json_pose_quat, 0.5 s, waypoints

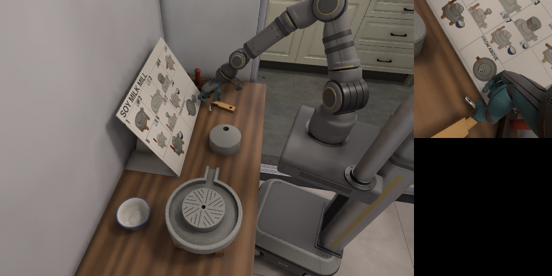R 509 12 42, 3 -5 -100, 85 52 0, 12, tips 14 22 90, 14 57 92, 5 36 63. Base. Camera 156 753 761, 29 -59 -75, -90 -43 -1
{"arm": {"position": [0.509, 0.012, 0.042], "rotation": [0.025, 0.489, 0.872, -0.013], "gripper": 0.012, "thumb": [0.014, 0.022, 0.090], "index": [0.014, 0.057, 0.092], "middle": [0.005, 0.036, 0.063]}, "base": [0.000, 0.000, 0.000]}

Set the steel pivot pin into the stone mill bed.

{"arm": {"position": [0.508, 0.016, -0.005], "rotation": [0.025, 0.481, 0.876, -0.013], "thumb": [0.014, 0.021, 0.090], "index": [0.014, 0.056, 0.092]}}
